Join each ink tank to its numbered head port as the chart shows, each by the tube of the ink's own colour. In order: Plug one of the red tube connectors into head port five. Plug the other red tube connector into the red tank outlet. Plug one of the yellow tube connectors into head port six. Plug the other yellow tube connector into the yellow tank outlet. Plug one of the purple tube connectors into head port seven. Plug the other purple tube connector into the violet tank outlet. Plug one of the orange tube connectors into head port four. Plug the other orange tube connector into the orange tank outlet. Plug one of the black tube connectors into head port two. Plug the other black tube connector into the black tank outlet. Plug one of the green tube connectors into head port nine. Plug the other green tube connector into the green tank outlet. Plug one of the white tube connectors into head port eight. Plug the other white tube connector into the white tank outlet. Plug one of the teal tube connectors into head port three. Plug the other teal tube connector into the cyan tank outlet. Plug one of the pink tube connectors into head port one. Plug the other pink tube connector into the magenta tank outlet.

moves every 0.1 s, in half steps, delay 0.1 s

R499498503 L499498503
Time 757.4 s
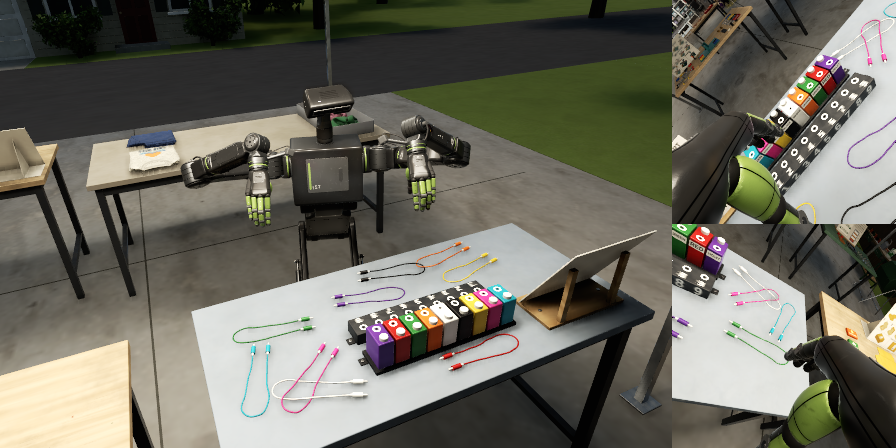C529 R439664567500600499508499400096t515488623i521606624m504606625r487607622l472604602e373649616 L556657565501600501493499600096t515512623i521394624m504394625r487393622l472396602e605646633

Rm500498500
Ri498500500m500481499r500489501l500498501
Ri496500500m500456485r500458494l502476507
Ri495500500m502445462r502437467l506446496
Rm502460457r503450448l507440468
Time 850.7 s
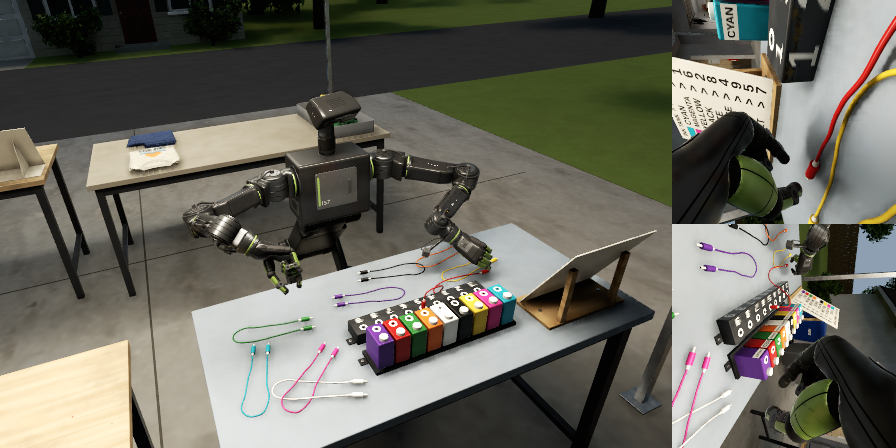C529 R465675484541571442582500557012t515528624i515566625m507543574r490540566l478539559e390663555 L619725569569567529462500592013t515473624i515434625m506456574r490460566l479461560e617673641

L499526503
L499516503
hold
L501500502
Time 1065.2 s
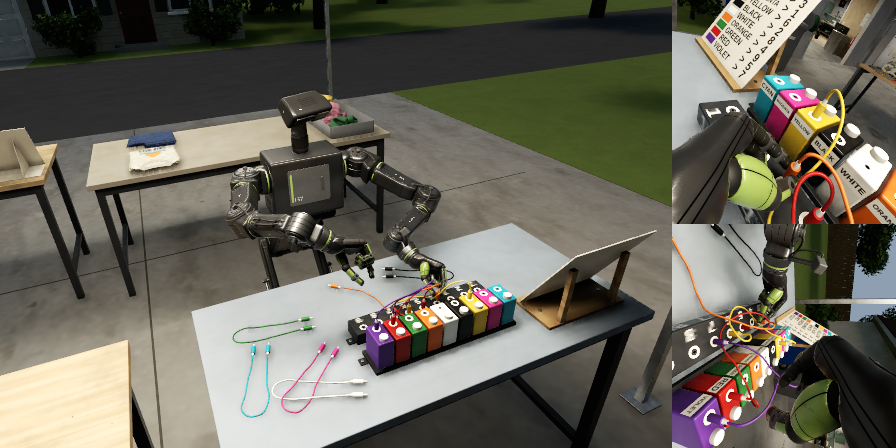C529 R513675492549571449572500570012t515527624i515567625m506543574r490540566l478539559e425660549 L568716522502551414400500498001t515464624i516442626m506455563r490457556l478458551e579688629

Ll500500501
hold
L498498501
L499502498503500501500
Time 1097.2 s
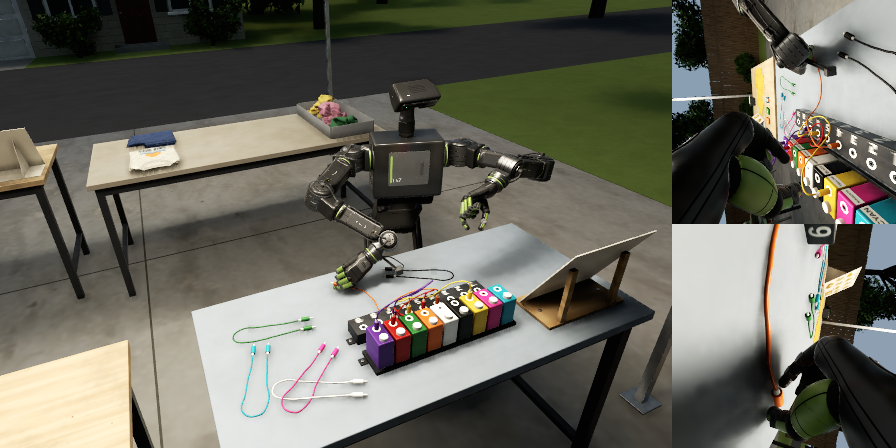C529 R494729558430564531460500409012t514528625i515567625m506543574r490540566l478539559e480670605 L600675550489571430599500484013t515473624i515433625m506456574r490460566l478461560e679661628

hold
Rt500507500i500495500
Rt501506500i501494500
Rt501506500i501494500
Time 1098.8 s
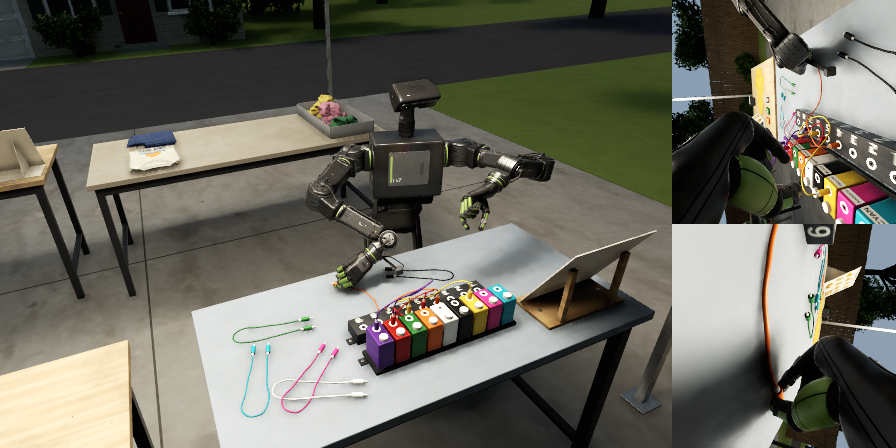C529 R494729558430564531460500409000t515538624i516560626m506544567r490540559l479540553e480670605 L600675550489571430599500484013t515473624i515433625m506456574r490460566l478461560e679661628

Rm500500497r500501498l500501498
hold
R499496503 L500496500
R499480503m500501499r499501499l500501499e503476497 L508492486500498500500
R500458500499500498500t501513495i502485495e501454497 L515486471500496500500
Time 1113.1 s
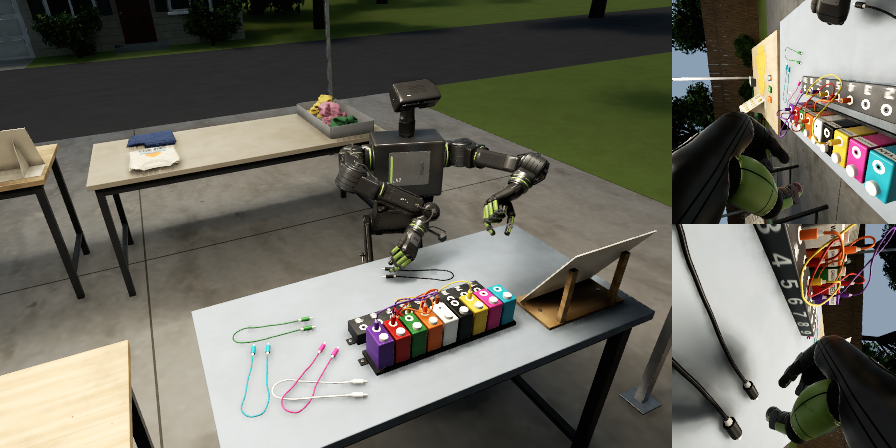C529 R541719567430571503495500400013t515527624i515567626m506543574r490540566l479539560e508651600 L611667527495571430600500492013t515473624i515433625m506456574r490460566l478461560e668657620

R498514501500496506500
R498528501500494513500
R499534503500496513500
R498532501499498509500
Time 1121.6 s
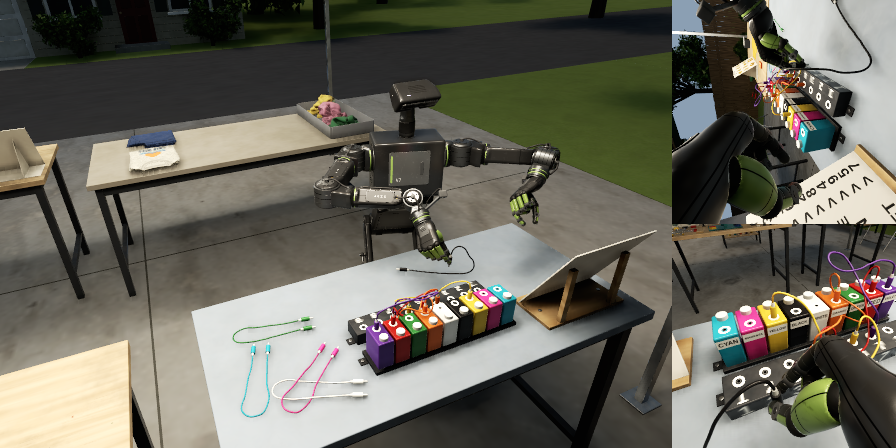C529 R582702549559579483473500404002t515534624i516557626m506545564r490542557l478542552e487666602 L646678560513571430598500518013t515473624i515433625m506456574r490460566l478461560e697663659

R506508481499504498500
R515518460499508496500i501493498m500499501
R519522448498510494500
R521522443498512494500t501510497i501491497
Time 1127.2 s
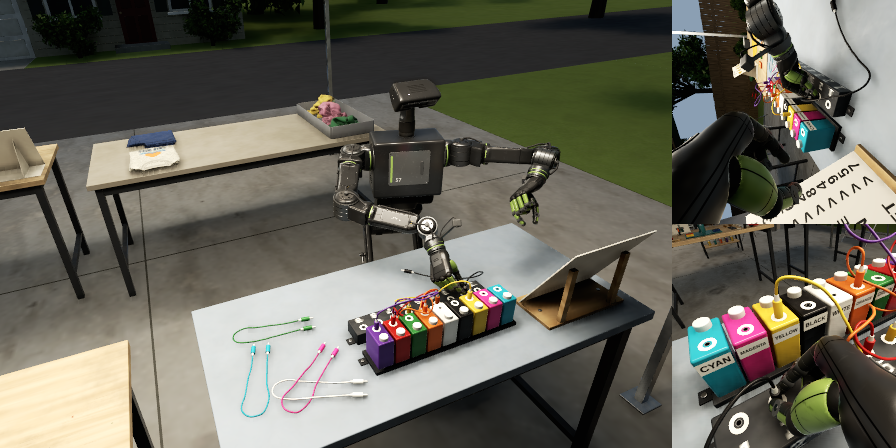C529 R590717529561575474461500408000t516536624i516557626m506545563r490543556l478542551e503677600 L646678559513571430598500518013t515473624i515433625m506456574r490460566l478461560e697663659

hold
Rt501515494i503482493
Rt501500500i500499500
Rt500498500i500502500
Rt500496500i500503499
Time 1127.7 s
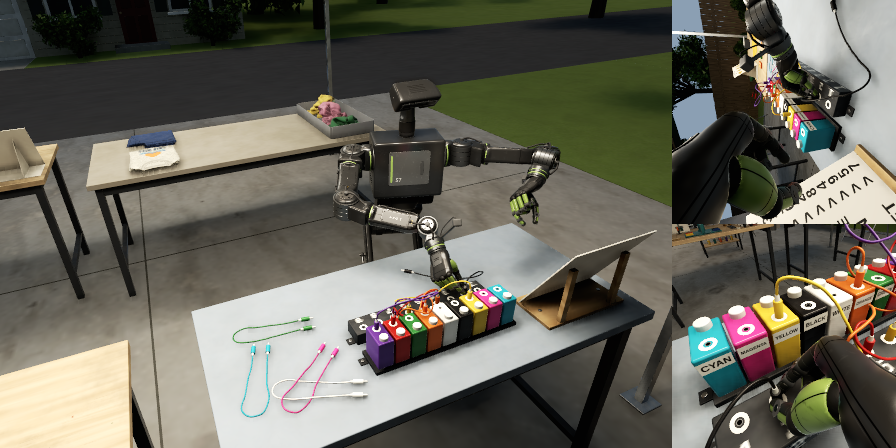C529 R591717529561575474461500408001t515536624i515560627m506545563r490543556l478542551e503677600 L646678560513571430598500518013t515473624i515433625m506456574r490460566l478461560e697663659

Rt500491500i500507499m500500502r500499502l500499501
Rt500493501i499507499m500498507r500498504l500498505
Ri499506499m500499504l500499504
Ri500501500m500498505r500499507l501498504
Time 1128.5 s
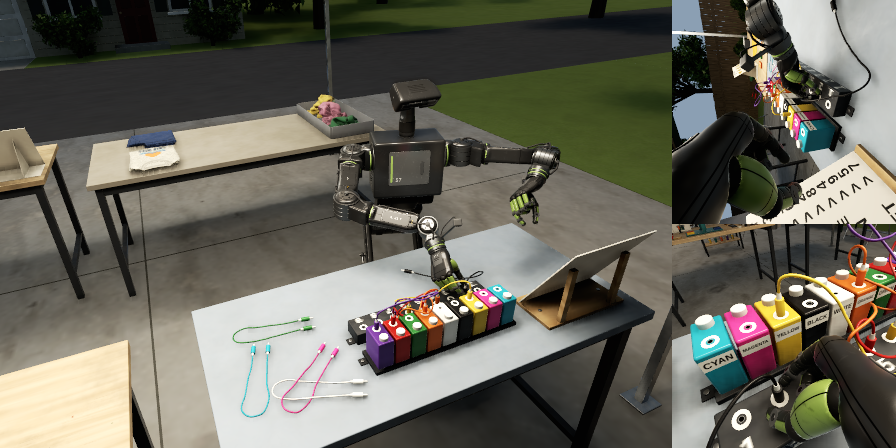C529 R591717530561575475462500408012t515528625i515567625m507542572r490541565l479539559e503677600 L646678560513571430598500518013t515473624i515433625m506456574r490460566l478461560e697663659

R491492504m500501502
R479480508500498500500
R470470516501494504500
R464464522503490507500e462464501
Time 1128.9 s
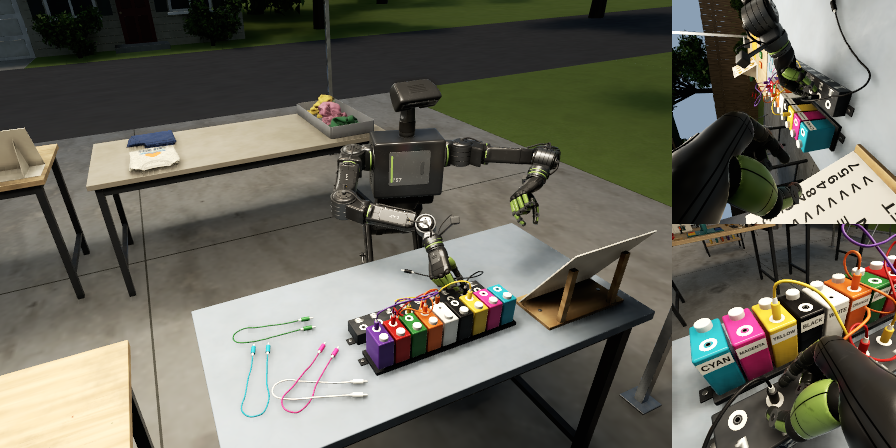C529 R588715530561575476463500407012t515528625i515567625m507543574r490540566l479539559e501676600 L646678560513571430598500518013t515473624i515433625m506456574r490460566l478461560e697663659

R467460532504488516500e468456501
R472458540507486525500e479452501
R478462545509488531500e493448498
R480470544510492533500e506450498 Le498498501
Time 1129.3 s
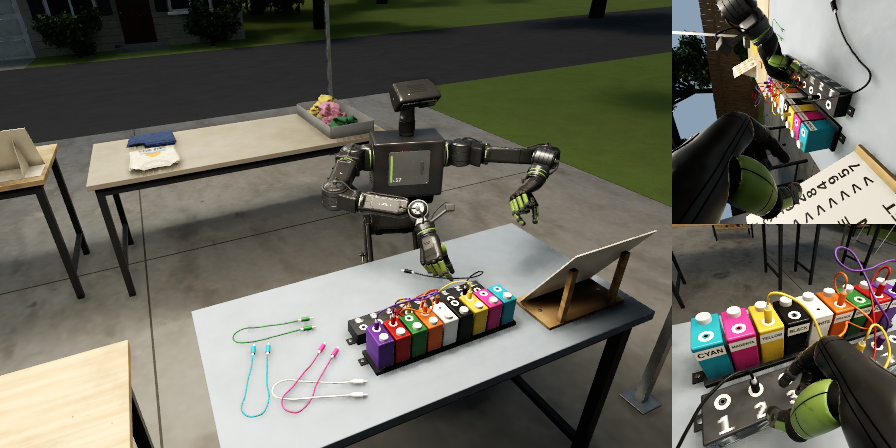C529 R582707538552584484471500404012t515528625i515567625m507543574r490540566l479539559e494667601 L646678560513571430598500518013t515473624i515433625m506456574r490460566l478461560e697663659

R480480542511496534500e516454498
R479490536511500534500
R479496534511504534500
R480498531510506533500
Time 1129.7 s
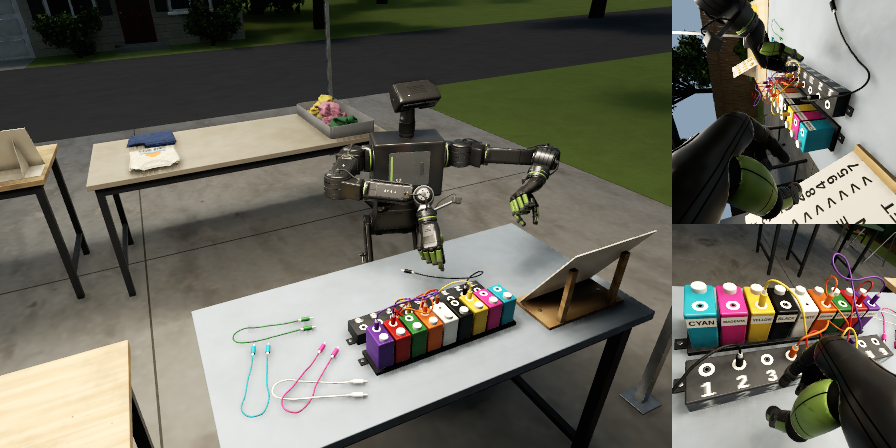C529 R577704547529595492473500404012t515528625i515567625m507543574r490540566l479539559e496657600 L646678560513571430598500518013t515473624i515433625m506456574r490460566l478461560e697663659

R480502531511506534500
R480502531511506534500
R479500529510506533500
R479502529510506533500
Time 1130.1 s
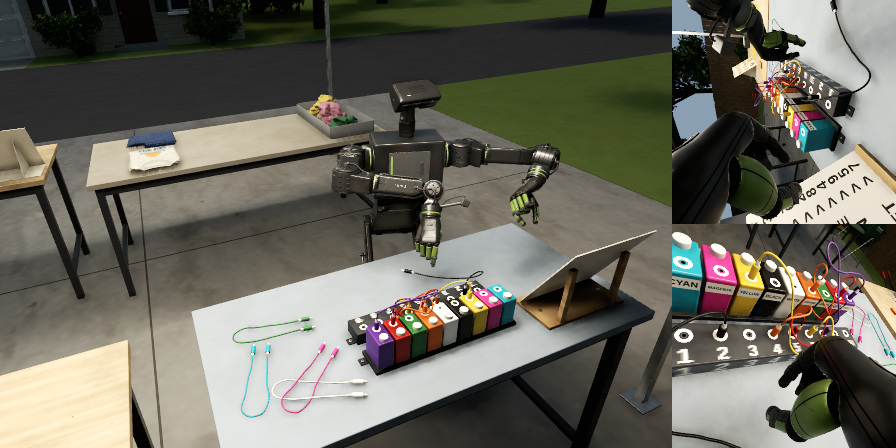C529 R571705554501600500468500405012t515528625i515567625m507543574r490540566l479539559e505651600 L646678560513571430598500518013t515473624i515433625m506456574r490460566l478461560e697663659

R480504531511506534500
R480502531513506534500
R479502529513506534500e541488502
R479504529513506534500e544488503
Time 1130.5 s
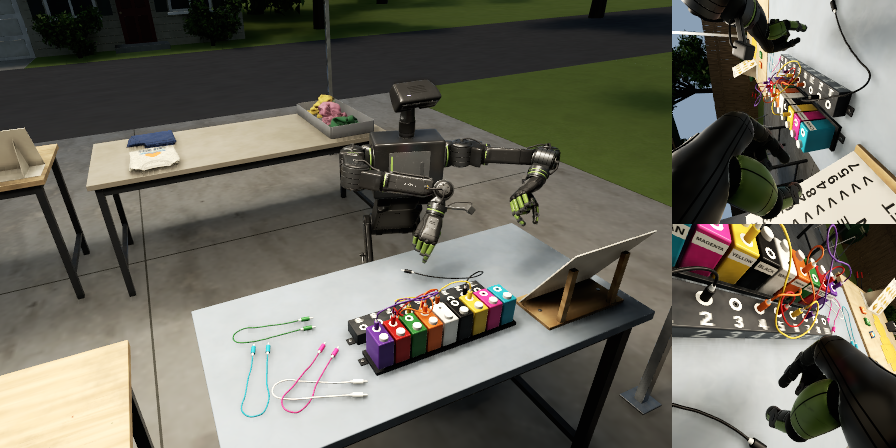C529 R566706560479597508464500407012t515528625i515567625m507543574r490540566l479539559e511650600 L646678560513571430598500518013t515473624i515433625m506456574r490460566l478461560e697663659

R480504531512506532500e542490503
R478504532512506532500e540494504
R477504530514506531500e537504503
R479506529514506531500e537510503
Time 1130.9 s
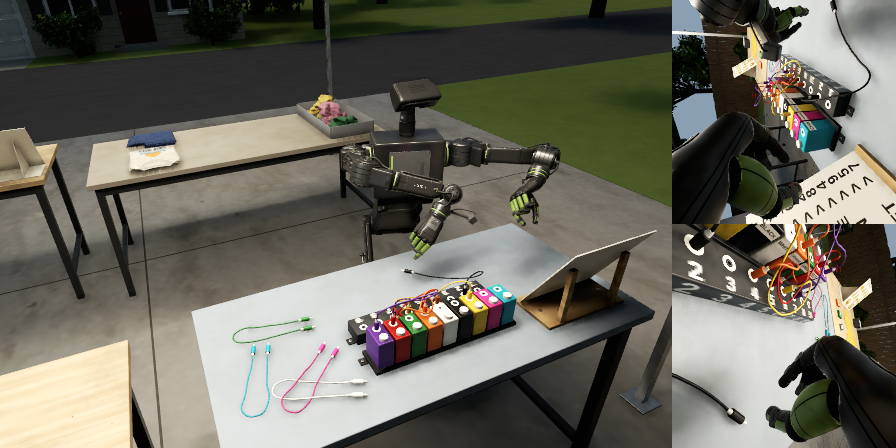C529 R561707567457588519460500409012t515528625i515567625m507543574r490540566l479539559e519647601 L646678560513571430598500518013t515473624i515433625m506456574r490460566l478461560e697663659

R481516529513506529500e537512503
R484534521510504522500e535516502
R490548512508502514500e523530500
R495552508e516542496
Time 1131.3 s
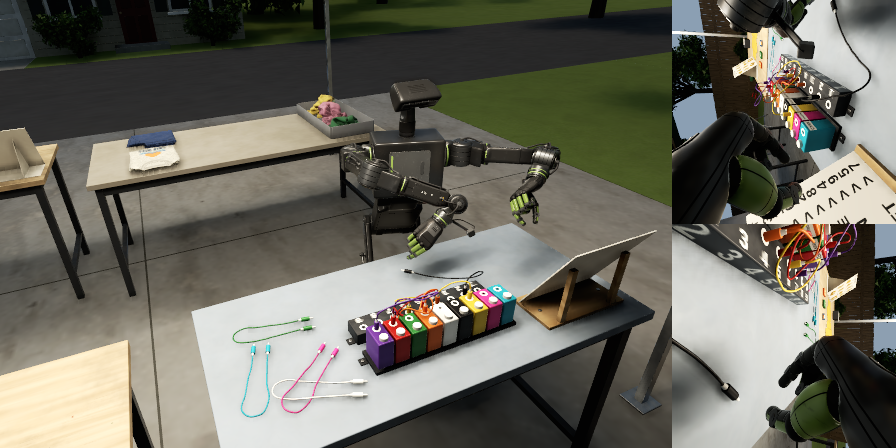C529 R557712572442576528456500410012t515528625i515567625m507543574r490540566l479539559e526650601 L646678560513571430598500518013t515473624i515433625m506456574r490460566l478461560e697663659

R497538503e505538496
R498516501e504516499
Re500504500
R499498503
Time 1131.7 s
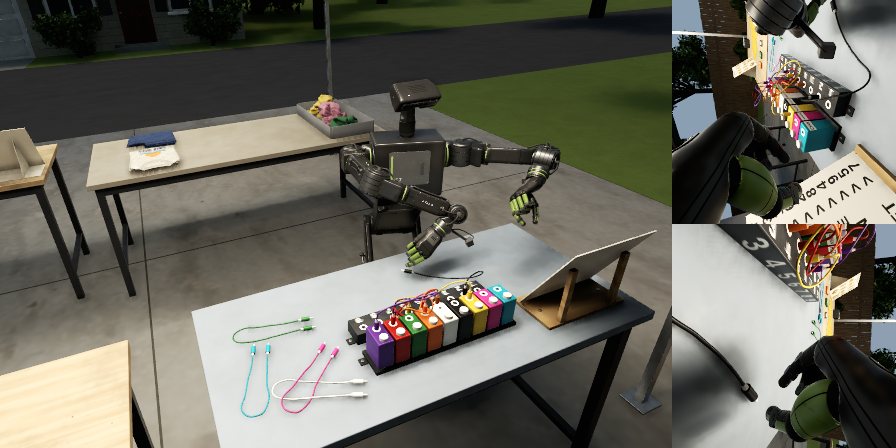C529 R557719573441575529456500410012t515528625i515567625m507543574r490540566l479539559e528656600 L646678559513571430598500518013t515473624i515433625m506456574r490460566l478461560e697663659

hold
R499506503500498500500
R501522504500492500500e499526498
R504532505500490500500e499534498
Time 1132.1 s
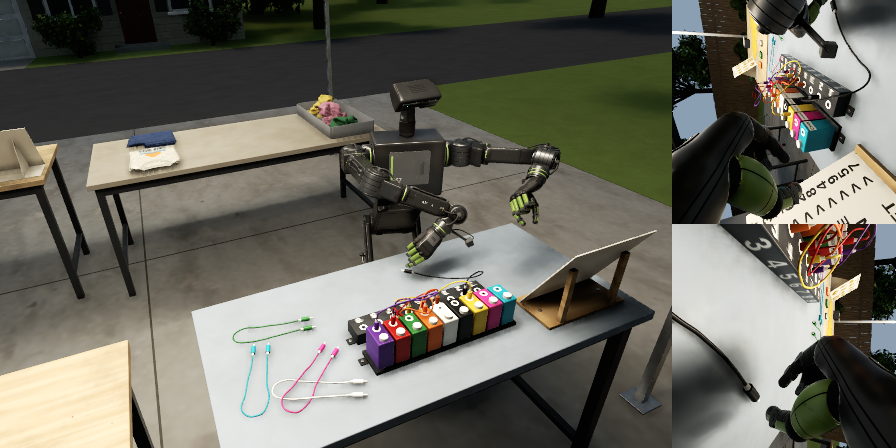C529 R557720573440575528457500410012t515528625i515567625m507543574r490540566l479539559e528657600 L646678560513571430598500518013t515473624i515433625m506456574r490460566l478461560e697663659

R502532506499492498500e499532498
R501526504e499526498
R499522503e504524500
R499514503e504520500
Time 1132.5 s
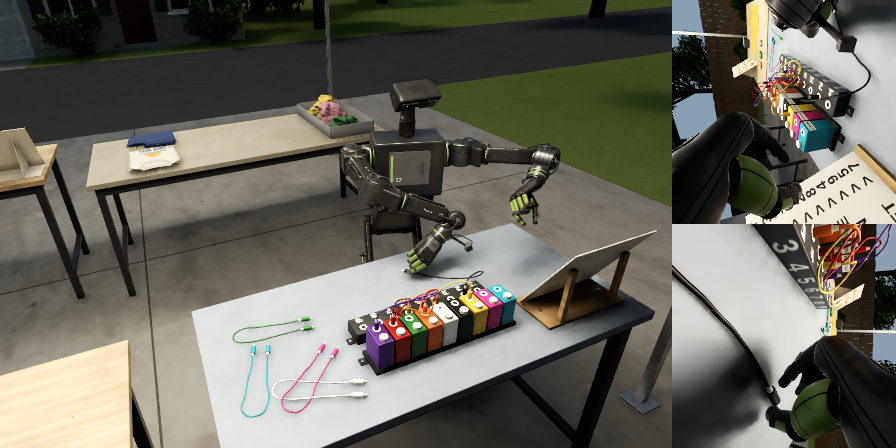C529 R558727573440575525462500408012t515528625i515567625m507543574r490540566l479539559e527664600 L646678560513571430598500518013t515473624i515433625m506456574r490460566l478461560e697663659

hold
R496500501
hold
hold
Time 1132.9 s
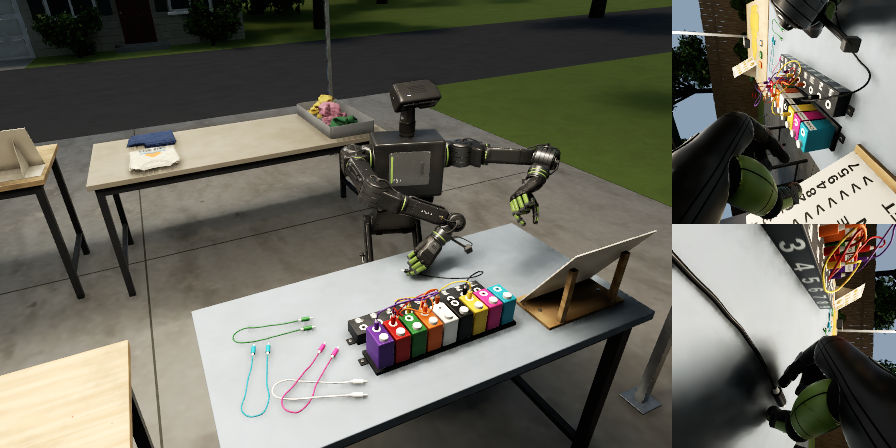C529 R558729573440576525461500408012t515528625i515567625m507543574r490540566l479539559e527666600 L646678560513571430598500518013t515473624i515433625m506456574r490460566l478461560e697663659

Rt500499500
Rt500505500i500496500
hold
Rt500506500i500496500
Rt500505500i500496500
Rt501505500i501496500
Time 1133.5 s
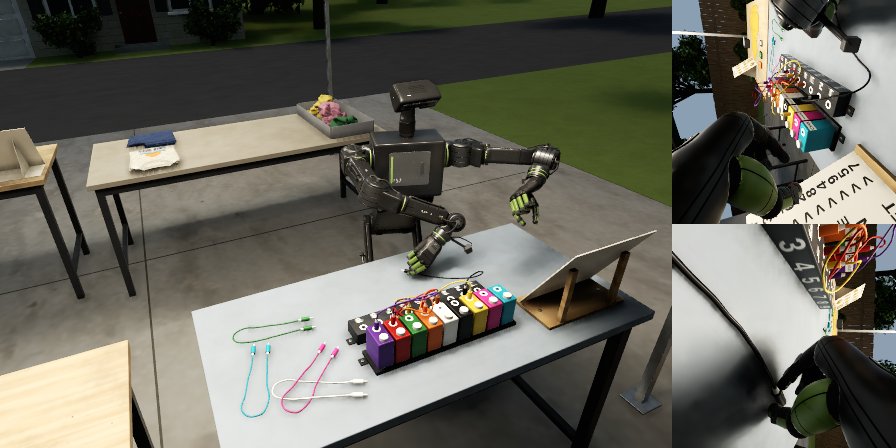C529 R558729573440576525461500408006t514532625i515563625m507543574r490540566l479539559e527666600 L646678560513571430598500518013t515473624i515433625m506456574r490460566l478461560e697663659

Rt501505500i501495500
Rt501505500i501495500
Rt500504499i500496499
Rt501509496i501491496m500500498r500500498l500501499
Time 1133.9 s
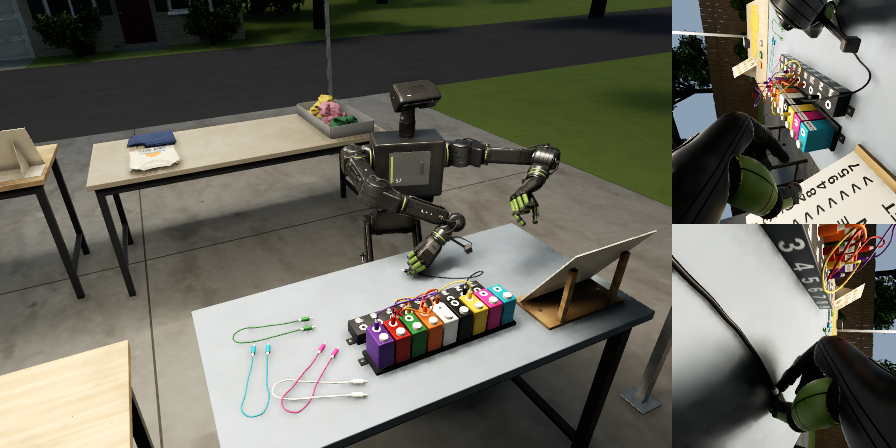C529 R558729573440576525461500408001t515536625i516561626m507543574r490540566l479539559e527666600 L646678560513571430598500518013t515473624i515433625m506456574r490460566l478461560e697663659

Rt501514494i502486494m500500497r500500497l501500497
Rt501509497i501492497m500500497l501500497
Rt501506498i501494498m500500497r500500497l501500497
Rm500500497r500500497
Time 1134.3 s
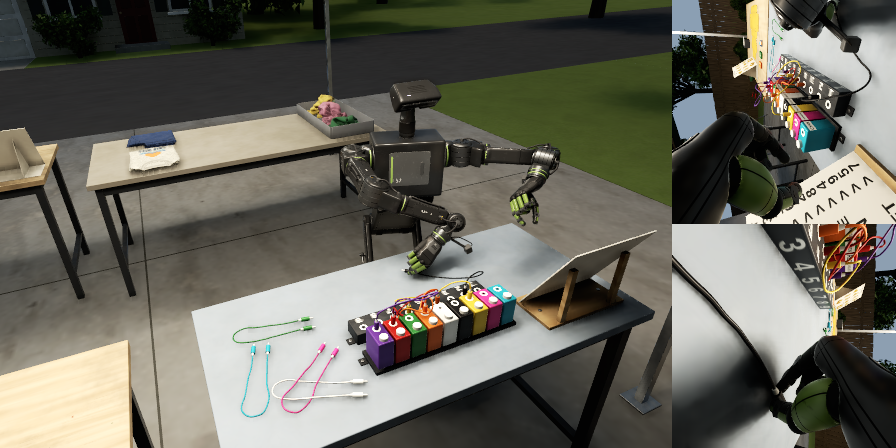C529 R558729573440576525462500408000t515537624i516559625m507544571r490540563l479539557e527666600 L646678560513571430598500518013t515473624i515433625m506456574r490460566l478461560e697663659

Rt501507498m500500497l500500498
Rm500500497r500500497l500501498
hold
Rm500500497r499501498l500501499
hold
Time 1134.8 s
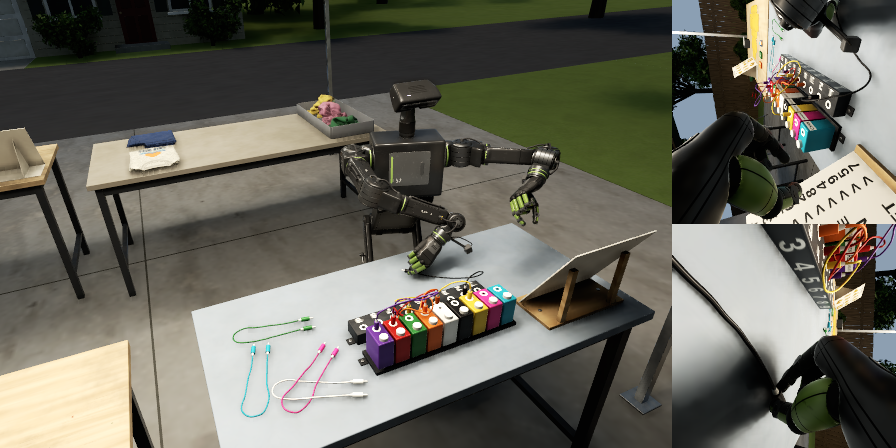C529 R558729573440576525462500408000t515537624i516560625m507544566r490541559l479540553e527666600 L646678560513571430598500518013t515473624i515433625m506456574r490460566l478461560e697663659

hold
R498478501m500501499r500501499l500501499e502482499 L490488485500506500500
R498458501e502464499 L481478467500512500500e490496480
R498446494498500494500e491456499 L471470451500516500500e473490440
R498444488495498487500e476464498 L467466440501520497500e464492422
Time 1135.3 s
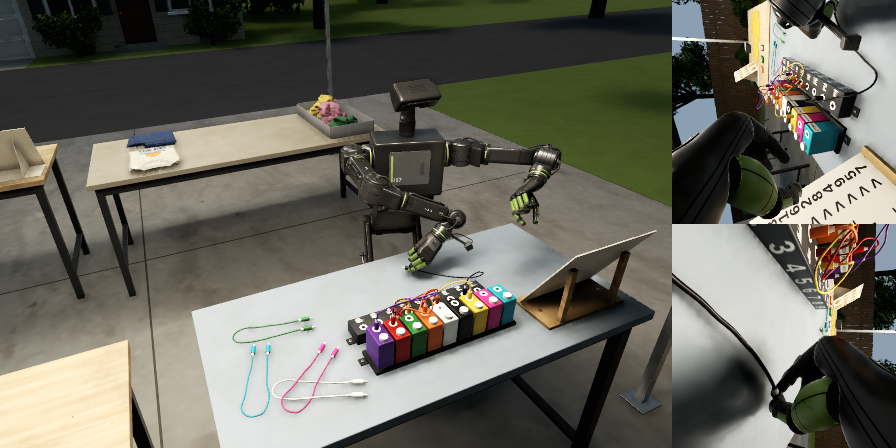C529 R558724573440576525462500408001t515537624i516560625m507545564r490542558l478541552e527662600 L644676556509570430599501514013t515473624i515433625m506456574r490460566l478461560e695662654

R499450475492498478500e465462498 L464462434500522500500
R499464468489498470500e460458500 L466462438500520500500
R500466466487498466500e458454503 L470466449500516500500
R501466468487498466500e452468503 L477474462497514499500
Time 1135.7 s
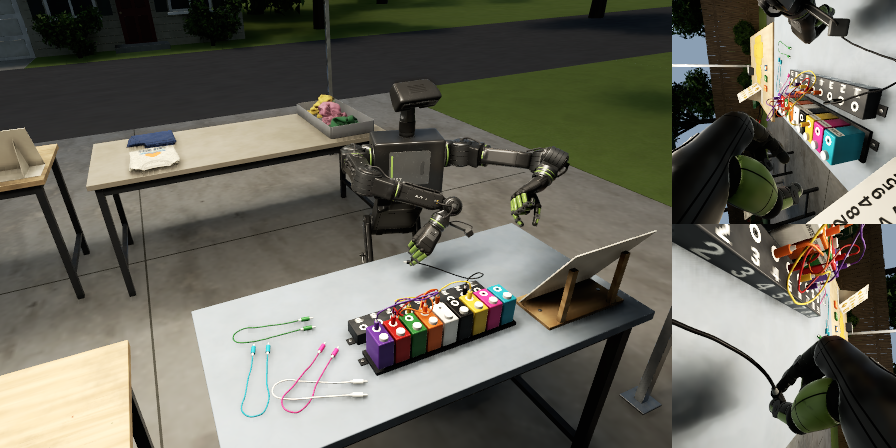C529 R559715568452585520463500407001t515537624i516560625m507545564r490542558l478541552e520653600 L637669542499571430600500498013t515473624i515433625m506456574r490460566l478461560e686660637

R501468468487498466500e449484502 L488484481
R500468466487498466500e448490503 L496492495500502500500
R500468466487498466500e448492505 L499496503
R498470467487498466500 L497498503
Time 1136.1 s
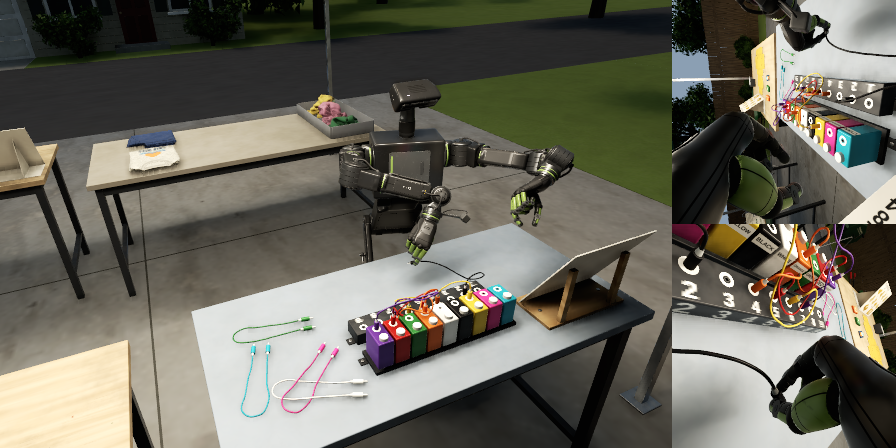C529 R560709559475596510465501406001t515537624i516560625m507545564r490542558l478541552e509648600 L634665536494571430600500492013t515473624i515433625m506456574r490460566l478461560e681658631

R498470467487498466500e450510504
R498470467487498466500e450516504
R498472467487498466500
R500470466487496466500
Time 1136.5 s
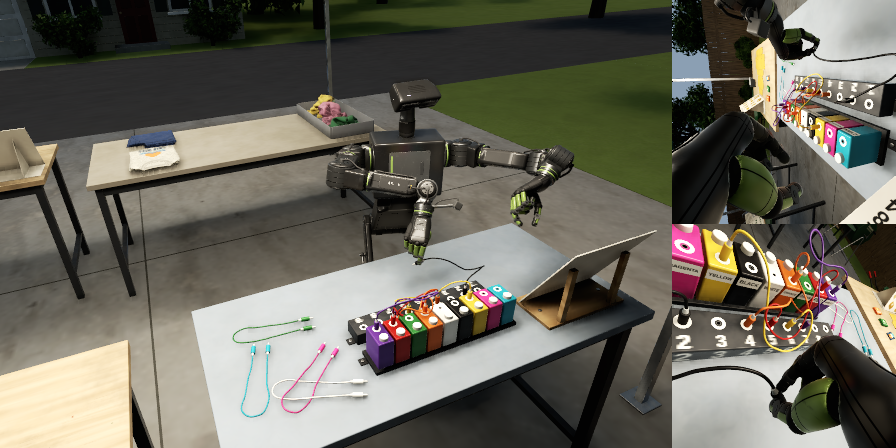C529 R561702550503600499467500406001t515537624i516560625m507545564r490542558l478541552e495650602 L634665536494571430600500492013t515473624i515433625m506456574r490460566l478461560e681658631

R500472466489496466500
R498472467489498466500
R497472465488498464500t501508498i501493498r500501499
R500472466489498466500
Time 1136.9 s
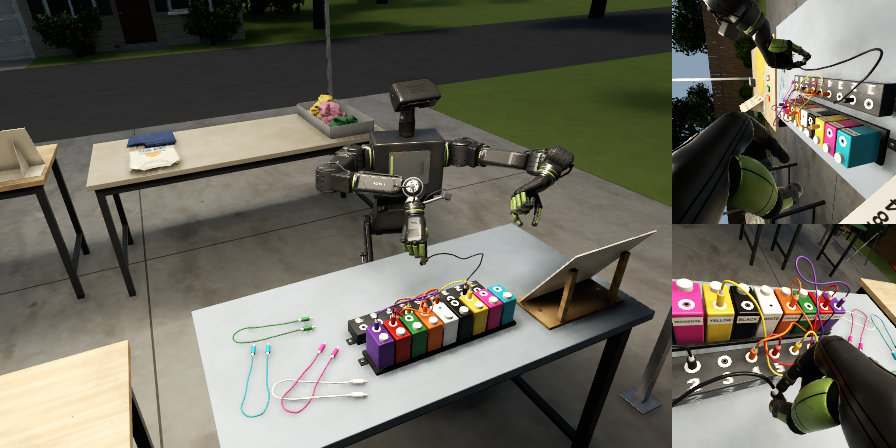C529 R562696543525597492469500405001t515537624i516560625m507545564r490542558l478541552e488652603 L634666536494571430600500492013t515473624i515433625m506456574r490460566l478461560e681658631

R497472465489498466500
R500472466489498466500t501507498i501494499
R500474466489498466500t501508497i501492498e474522510
R500474466489498466500t501510497i502490497m500500499e481518507
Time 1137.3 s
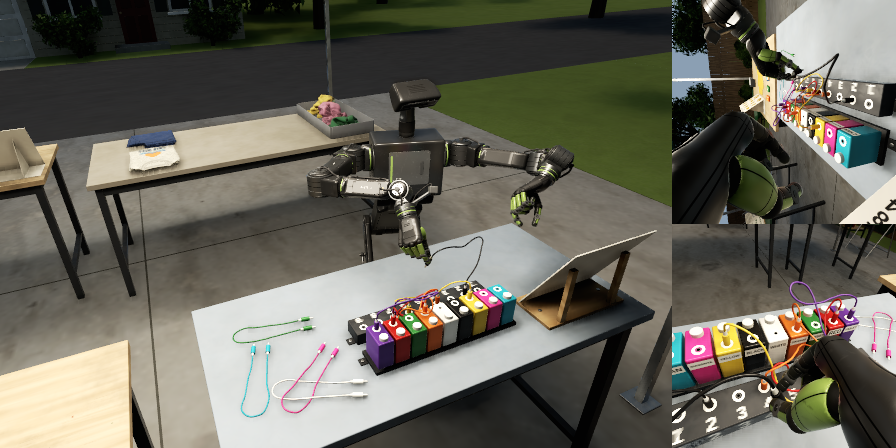C529 R563690534549586485471500404001t515537624i516560625m507545564r490543557l478541552e481657605 L634666536494571430600500492013t515473624i515433625m506456574r490460566l478461560e681658631

R497476469490498467500t501511496i502488496r500500499l500500499
R499480475492498473500t501512496i502487496
R499486485494500485500t501511496i501489496m500500499r500501499
R499494498498500494500t501506498i501494498
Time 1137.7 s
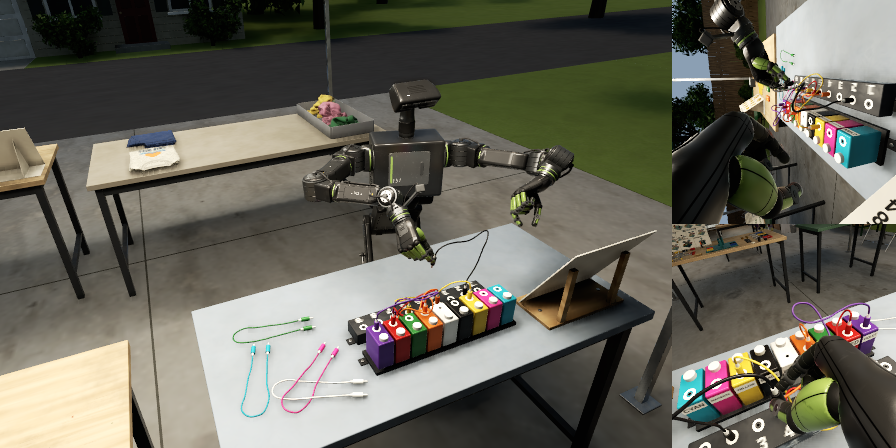C529 R564685527568571481473500404000t515537624i516559625m507545564r490542556l478541551e478662606 L634666536494571430600500492013t515473624i515433625m506456574r490460566l478461560e681658631

hold
Ri501494498m499500501r500500501l501500501
hold
hold
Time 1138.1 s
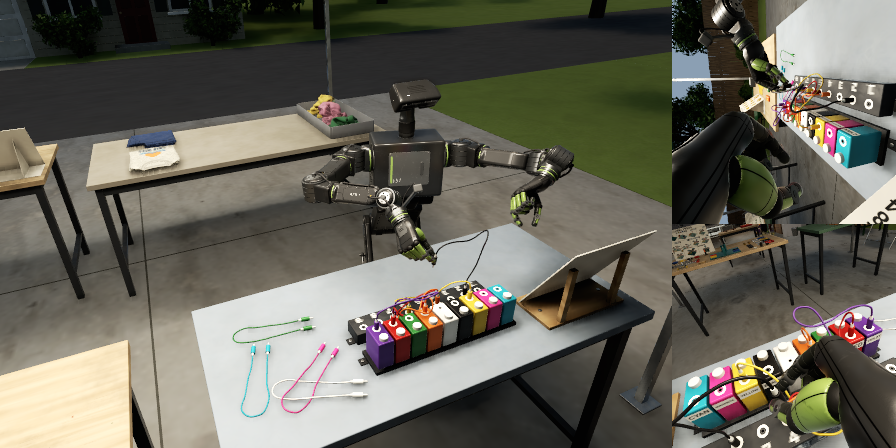C529 R564684527569569480473500404001t515537624i516560625m507545563r490543556l478541551e478662606 L634666536494571430600500492013t515473624i515433625m506456574r490460566l478461560e681658631

hold
hold
hold
hold
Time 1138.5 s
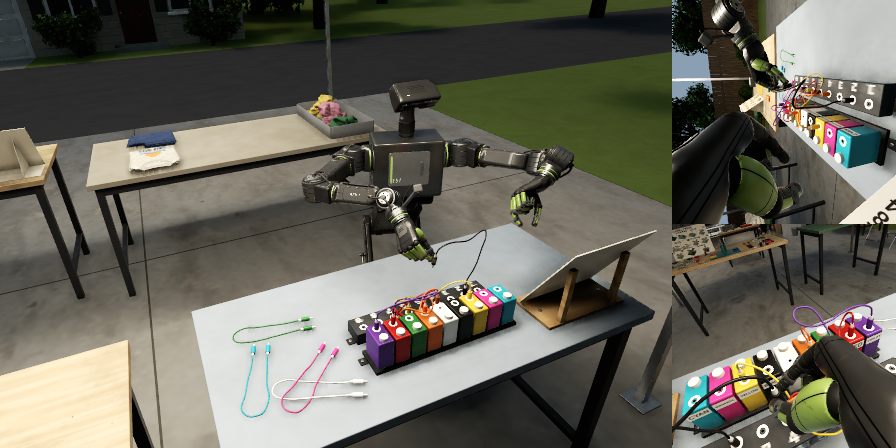C529 R564684526569569480473500404001t515537624i516560625m506545564r490543557l479541552e478662606 L634666536494571430600500492013t515473624i515433625m506456574r490460566l478461560e681658631

hold
hold
R507506485499502496500
R514516465497506493500
R518522452496508489500
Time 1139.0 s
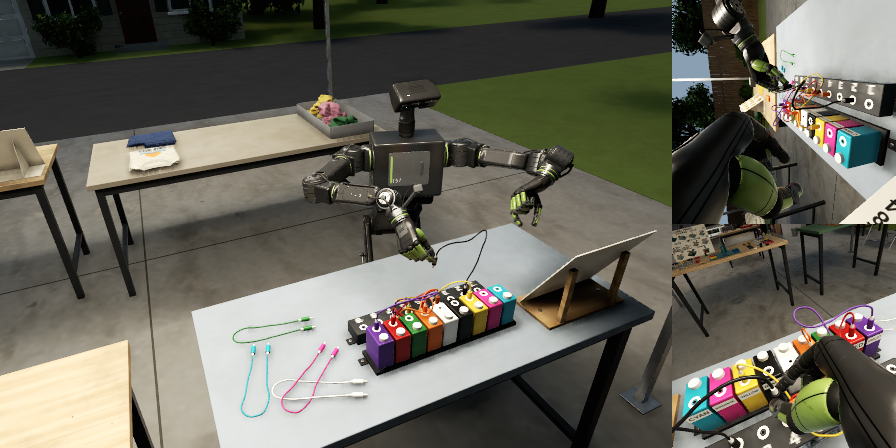C529 R565685525570569480472500404001t515537624i516560625m506545564r490543557l479541552e479663606 L634665536494571430600500492013t515473624i515433625m506456574r490460566l478461560e681658631

R523522447495508487500t502507498i501493498
R524524444495510487500
R523524447496510489500t502509497i501491497e555522486
R520524452496508489500t501511497i501490497m500500499r499500499l500500499e555514486
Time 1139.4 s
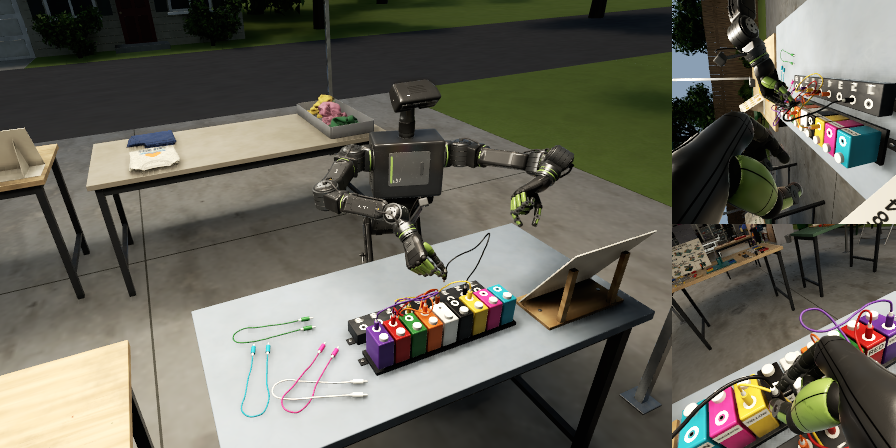C529 R570690513574562474466500406001t515537624i516560625m506545564r490543557l479541552e488669602 L634666536494571430600500492013t515473624i515433625m506456574r490460566l478461560e681658631

R516520458495508491500t502512496i502488496e551516489
R511520468t501513495i502487495
R507514480t502515495i503485495
R501506491t501512496i502488496
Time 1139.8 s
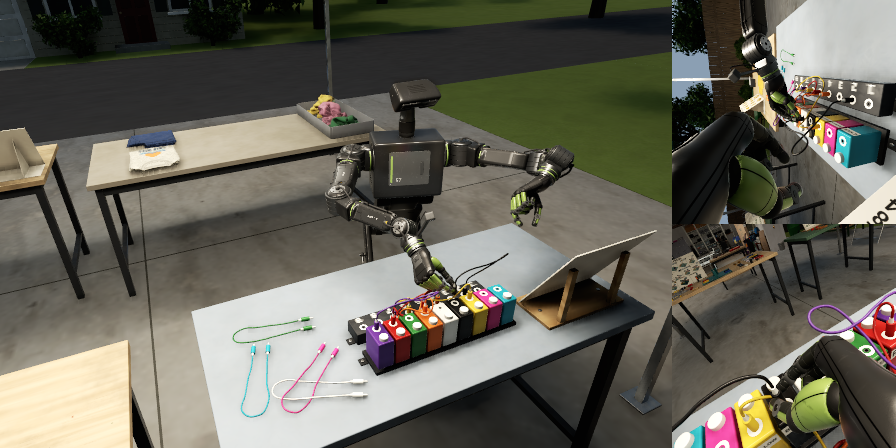C529 R575695503576557469462500407000t515537624i516559625m506545563r490543556l478541551e499672600 L634666536494571430600500492013t515473624i515433625m506456574r490460566l478461560e681658631

Rt501508498i501493498r500500499l500501500
Rt501506498i500494498
Rm500500501r500500501l500500501
hold
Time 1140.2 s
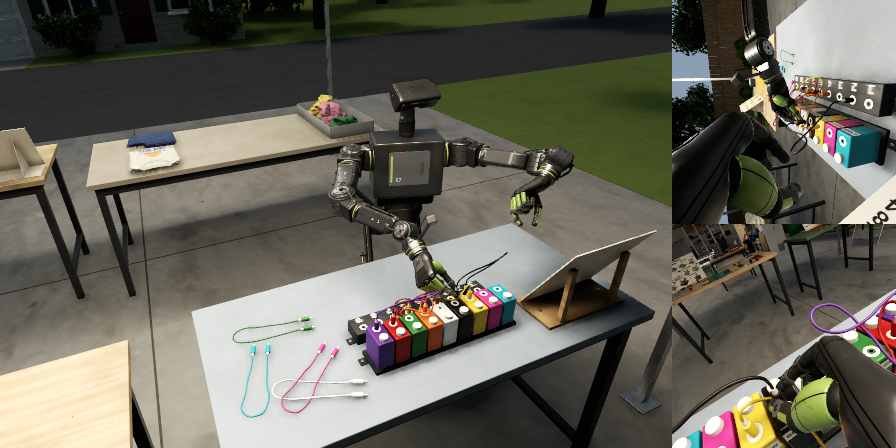C529 R575696501576557468462500408001t515537624i516559625m506545563r490543556l478542551e500672600 L634666536494571430600500492013t515473624i515433625m506456574r490460566l478461560e681658631

hold
R499502503
R498506501501500502500
R496508501
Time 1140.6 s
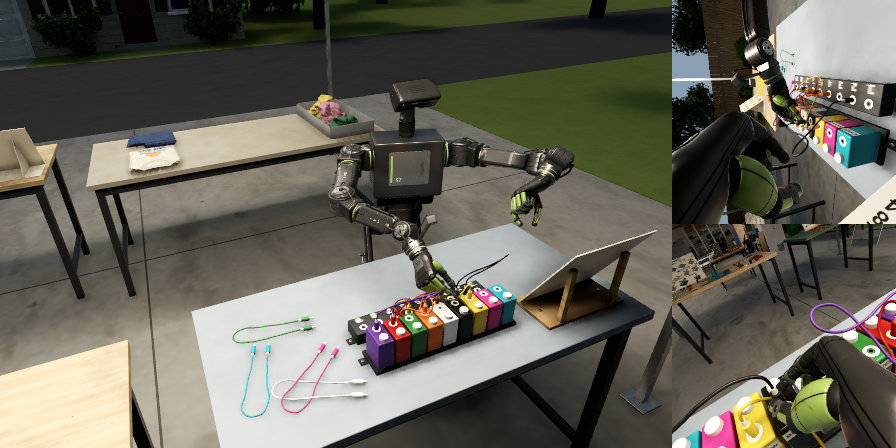C529 R575696501576557468462500408001t515536624i516559625m506545564r490543557l478542552e501673600 L634666536494571430600500492013t515473624i515433625m506456574r490460566l478461560e681658631

R497506503
R497506503
R499506503
R499506503
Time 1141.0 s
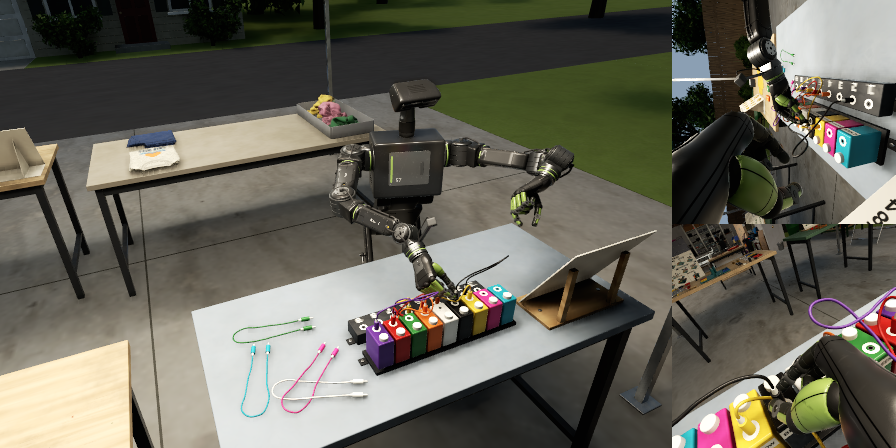C529 R575698501575558468462500408001t515536624i516559625m506545564r490543557l478542552e501673600 L634666536494571430600500492013t515473624i515433625m506456574r490460566l478461560e681658631

Rt500508498i501493498l501500500
Rt499510497i501491497r500500499
Rt499511496i502489496m500500499
Rt499513495i502487495l500500499
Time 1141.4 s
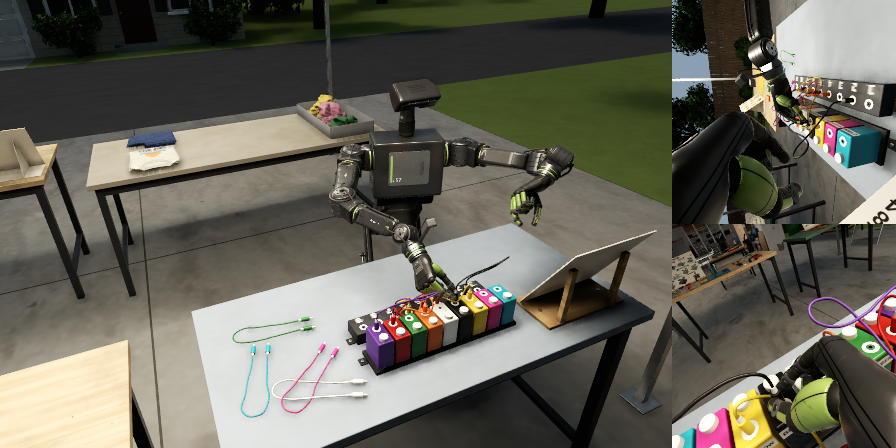C529 R575698501576557468462499408000t516537624i516559625m506545564r490543557l478542552e501674600 L634665536494571430600500492013t515473624i515433625m506456574r490460566l478461560e681658631

R500506504t499515495i502486495
R500508504
hold
hold
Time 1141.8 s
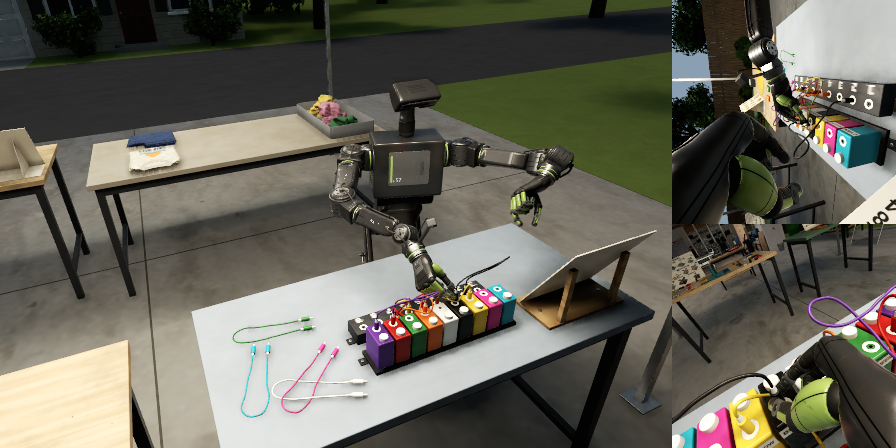C529 R575699501576557468462499408000t516537624i516559625m506545563r490543556l478542551e501674600 L634666536494571430600500492013t515473624i515433625m506456574r490460566l478461560e681658631

hold
R501496502
R499484503
R499484503
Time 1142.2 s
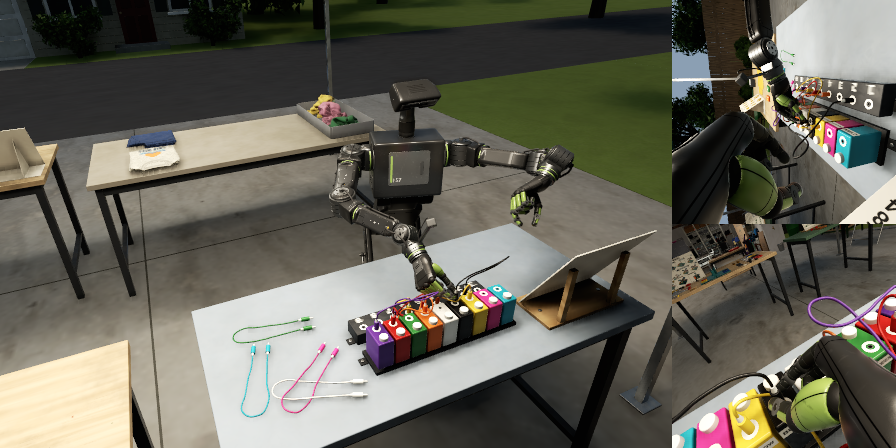C529 R575698501575558468462500408000t515537624i516559625m506545563r490543556l478542551e501673600 L634666536494571430600500492013t515473624i515433625m506456574r490460566l478461560e681658631

Rt500510497i502490497
R497496503t501505498i501494498
Rm500500501
Rl501500501
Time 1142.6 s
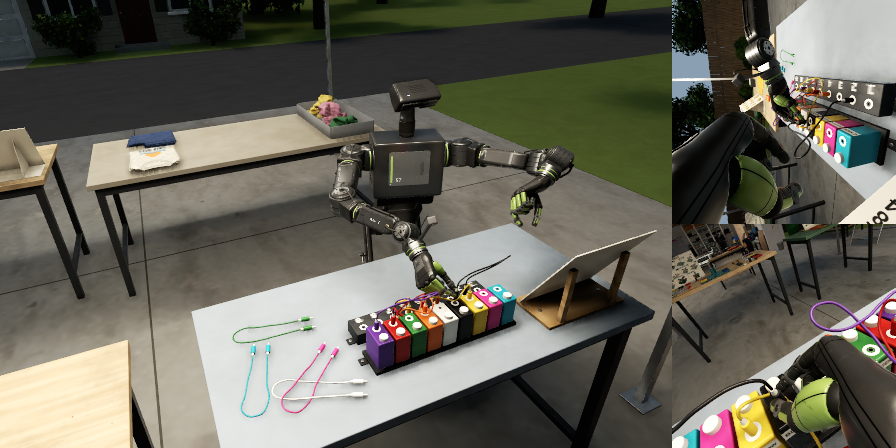C529 R575697501575558468462500408000t514537624i516559625m506545563r490543556l478542551e501673600 L634666536494571430600500492013t515473624i515433625m506456574r490460566l478461560e681658631

Rt501507498r500500501
hold
R499500503
R499502503499500498500
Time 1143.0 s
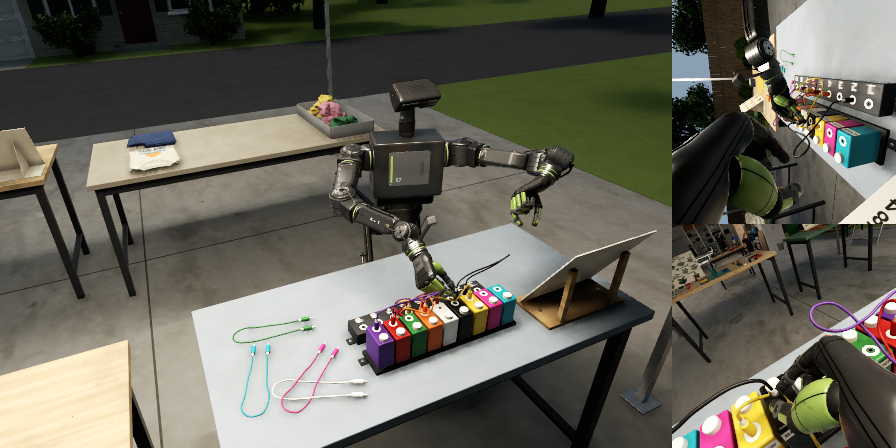C529 R575697501575558468462500408001t514536624i516559625m506545564r490543557l478541552e501673600 L634666536494571430600500492013t515473624i515433625m506456574r490460566l478461560e681658631

R499504503
R499504503
R499506503
R498506505
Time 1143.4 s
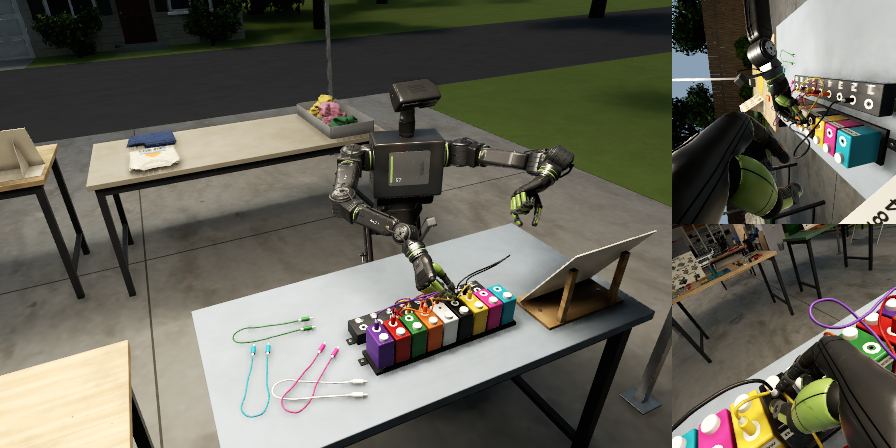C529 R575698501576557468462500408001t514536624i516559625m506545564r490543557l478541552e501674600 L634666536494571430600500492013t515473624i515433625m506456574r490460566l478461560e681658631

hold
hold
R498500501t502507498m500500501
hold
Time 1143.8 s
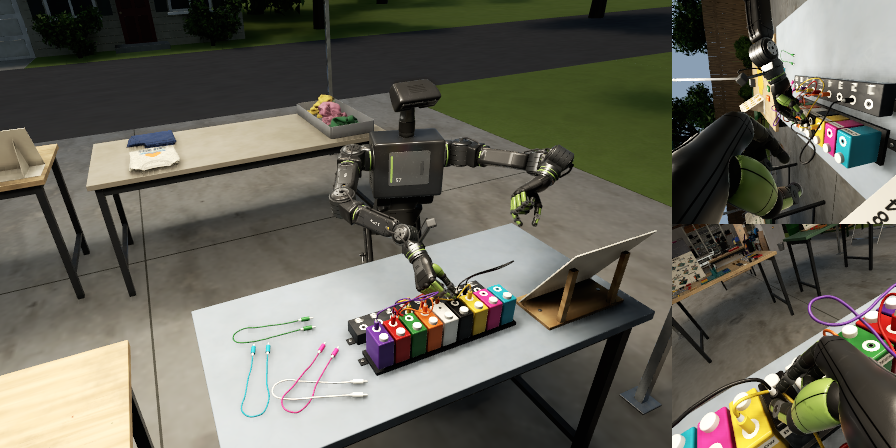C529 R575699501576557468462500408000t515537624i516559625m506545564r490543557l478541552e501674600 L634666536494571430600500492013t515473624i515433625m506456574r490460566l478461560e681658631

Rt501508498i501493498
Rt501510497i501491497m500500499r500500499
R497500503t501513496i502489496
R497504503t502518493i503483494l500500499
